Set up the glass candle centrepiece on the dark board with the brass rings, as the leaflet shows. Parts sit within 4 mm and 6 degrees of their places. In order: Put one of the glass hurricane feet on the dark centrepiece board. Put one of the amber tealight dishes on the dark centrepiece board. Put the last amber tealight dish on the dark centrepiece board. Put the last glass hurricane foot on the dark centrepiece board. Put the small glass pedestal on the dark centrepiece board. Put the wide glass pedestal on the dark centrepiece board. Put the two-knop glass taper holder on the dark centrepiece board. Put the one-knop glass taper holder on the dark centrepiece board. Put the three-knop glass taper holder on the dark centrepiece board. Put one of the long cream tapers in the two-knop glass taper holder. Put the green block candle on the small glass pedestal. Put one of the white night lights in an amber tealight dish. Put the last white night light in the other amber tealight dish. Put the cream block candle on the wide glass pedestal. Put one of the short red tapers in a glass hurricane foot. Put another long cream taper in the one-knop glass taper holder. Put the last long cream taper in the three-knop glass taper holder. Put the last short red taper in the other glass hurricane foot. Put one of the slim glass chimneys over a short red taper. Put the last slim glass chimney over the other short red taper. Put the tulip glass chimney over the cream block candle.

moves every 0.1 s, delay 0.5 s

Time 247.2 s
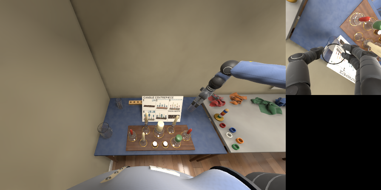C548 R614664376493599510422501438055t500461676i515538678m485540678e681548287

R484496446
R487506455
R490517467
R494529482
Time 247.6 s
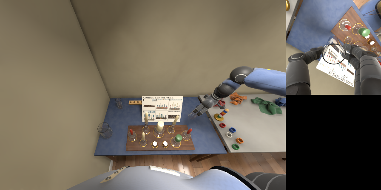C547 R608659354491599512422501438055t500461676i515538678m485540678e687551270

R497536493
R499538499
R499536499
R499530498e499505505
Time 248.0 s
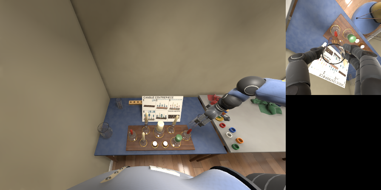C547 R603660335490599513422500437055t500461676i515538678m485540678e690553257

R499524498e499501505
R499517499e500502501
R499511499e500503499
R499506499e501503497
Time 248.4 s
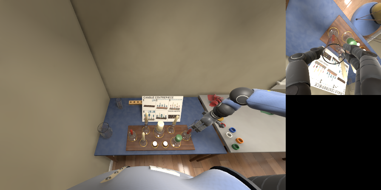C547 R602676332490599511422499437055t500461676i515538678m485540678e690556258

R499501499e501499497
R499499499e501499496
hold
hold
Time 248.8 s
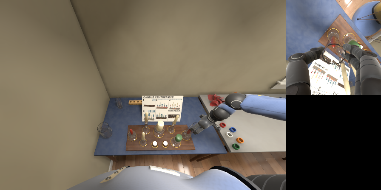C547 R602685332490599511422499437055t500461676i515538678m485540678e689556262

hold
R499502499
R499507498501501500500
R499508498
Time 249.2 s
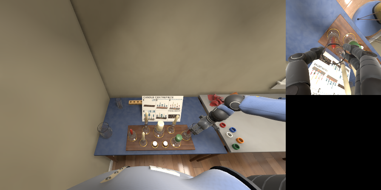C547 R602687332490599512422499437055t500461676i515538678m485540678e689557262

R500505497
R501502496
R503500494
R503498494
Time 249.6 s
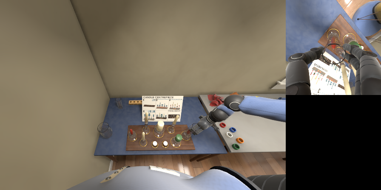C547 R602688332490599512422499437055t500461676i515538678m485540678e689557262

R501498496
R498499500498499498500
R495500504496499496500
R490502510493500495500
